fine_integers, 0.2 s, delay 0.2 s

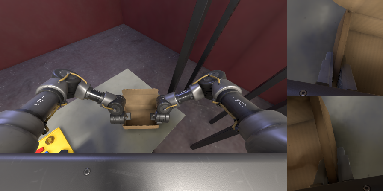R 431 -98 22, 36 1 -93, 2 -100 0, 9. L 429 137 46, 43 2 -90, 4 -100 0, 9. Base. Head 0 56. Camera 120 0 765, 56 0 -83, 0 -100 0
43120,-9844,2163,-30850,-309,-5830,940,42930,13655,4586,-30560,-536,-6897,901,0,0,0,1,9771

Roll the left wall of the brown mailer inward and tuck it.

43220,-9855,2013,-30839,-249,-6016,853,43366,13644,3361,-30583,-507,-6848,855,0,0,4,-9,9768
